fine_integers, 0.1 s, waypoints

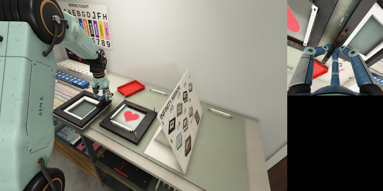R 487 -60 947, 0 0 -100, 53 85 0, 6, tips 0 -18 146, 5 4 145, -6 4 145. Base. Camera -139 -235 1445, 79 -7 -61, -7 -100 3
48659,-6034,94663,-8686,-30154,58,559,0,-1839,14613,485,416,14549,-625,433,14495,0,0,0

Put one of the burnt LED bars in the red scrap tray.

49387,-6473,94763,-8686,-30203,176,347,0,-295,13875,-1121,-765,13261,1029,-564,13304,1,40,1
